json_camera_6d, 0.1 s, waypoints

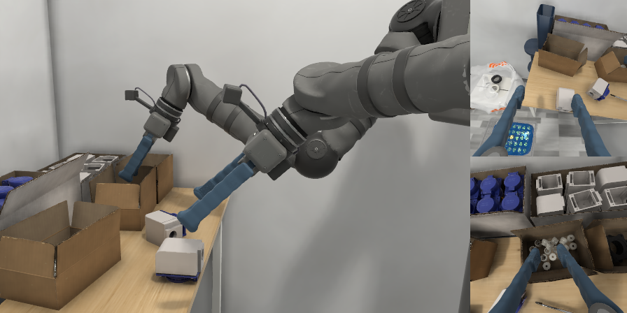R -251 35 1012, -55 81 20, 1 -23 97, 36. L -56 75 654, -73 64 23, 10 -23 97, 100. Camera 389, 2 -97 -23
{"right": {"position": [-0.251, 0.035, 1.012], "rotation": [-0.837, -0.535, -0.119, 0.008, -0.229, 0.973], "gripper": 0.036}, "left": {"position": [-0.056, 0.075, 0.654], "rotation": [-0.676, -0.730, -0.098, 0.104, -0.227, 0.968], "gripper": 0.100}}

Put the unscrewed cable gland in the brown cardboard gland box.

{"right": {"position": [-0.230, -0.003, 1.003], "rotation": [-0.815, -0.566, -0.126, 0.008, -0.228, 0.974], "gripper": 0.076}, "left": {"position": [-0.055, 0.074, 0.653], "rotation": [-0.675, -0.731, -0.097, 0.104, -0.225, 0.969], "gripper": 0.100}}
